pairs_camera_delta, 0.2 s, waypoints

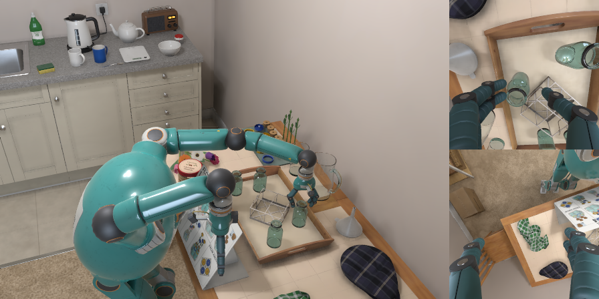R -14 270 1233, -2 80 59, -7 -59 80, 126, tips 0 -75 146, 12 74 147, -12 74 147. L 323 225 1884, 1 81 59, -98 12 -14, 57, tips 0 38 146, 12 -36 147, -12 -37 147. Base. Camera 1454, 2 -80 -59

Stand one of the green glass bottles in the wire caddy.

R: position x=+0 y=+0 z=-1 | L: position x=+8 y=-28 z=+24 rotation rx=-0.2 ry=+1.3 rz=-1.0 grip=-1 thumb thumb_x=+0 thumb_y=+0 thumb_z=+0 index index_x=+0 index_y=+0 index_z=+0 middle middle_x=+0 middle_y=+1 middle_z=+0 | base forward=+0 left=+0 turn_left=+0.0
